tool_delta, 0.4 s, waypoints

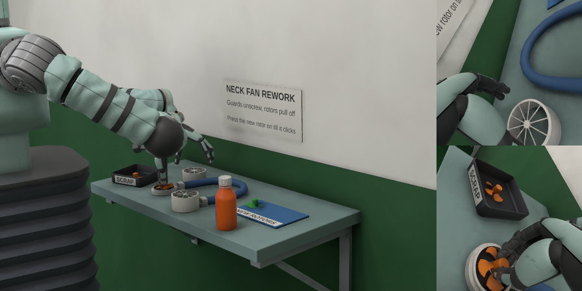R -175 550 1816, 0 100 1, -10 -1 100, 7, tips 11 28 104, 20 47 105, 6 48 104. L -94 528 1929, 0 100 1, -99 0 12, 81, tips 12 10 103, 20 -89 104, 5 -89 105. Base. Camera 585, -1 24 97, 100 4 0

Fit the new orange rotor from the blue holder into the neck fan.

R499499499501500500493t503515495i499494498m500494498 L499499500500500500500t500500500i500500500m500500500 B500500500
